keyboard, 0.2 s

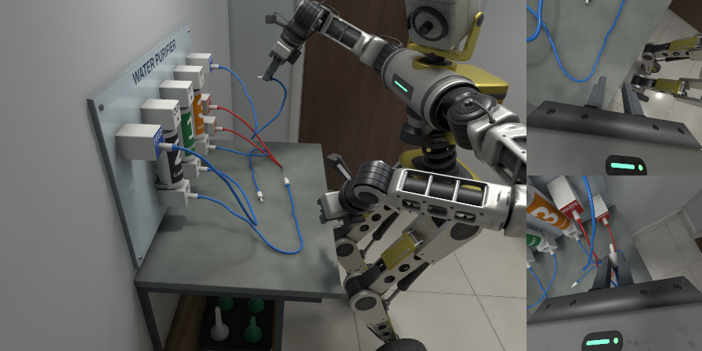R 18 341 1055, -49 86 18, 33 -1 94, 13. L 161 520 613, -17 83 53, 96 0 29, 30. Base. Camera 616, 1 55 83, 100 -1 0

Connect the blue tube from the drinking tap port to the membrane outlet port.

R> a12 r21 s41 q6 x13
